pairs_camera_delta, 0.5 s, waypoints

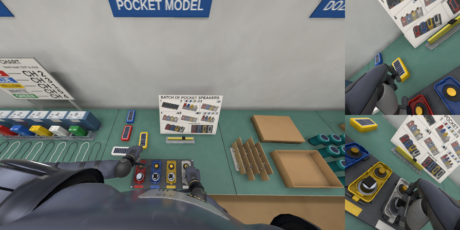R 90 365 685, 0 58 82, -1 -81 58, 7, tips 17 31 106, 18 61 109, 6 44 66, -10 41 59, -22 40 54. L -194 252 705, 0 58 81, -2 81 -58, 23, tips 17 -20 106, 16 -73 108, 7 -44 74, -10 -40 66, -21 -39 60. Base. Camera 802, 0 -58 -81

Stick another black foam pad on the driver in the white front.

R: position x=+0 y=-14 z=+1 rotation rx=+0.0 ry=+0.3 rz=+0.4 grip=+17 thumb thumb_x=-1 thumb_y=-10 thumb_z=+0 index index_x=-2 index_y=+13 index_z=-1 middle middle_x=+0 middle_y=+0 middle_z=+6 ring ring_x=+0 ring_y=+0 ring_z=+3 little little_x=+1 little_y=-1 little_z=+3 | L: position x=+0 y=+0 z=+0 grip=-1 thumb thumb_x=+0 thumb_y=+0 thumb_z=+0 index index_x=+0 index_y=+0 index_z=+0 middle middle_x=+0 middle_y=+0 middle_z=+0 ring ring_x=+0 ring_y=+1 ring_z=+0 little little_x=+0 little_y=+0 little_z=+0 | base forward=+0 left=+0 turn_left=+0.0
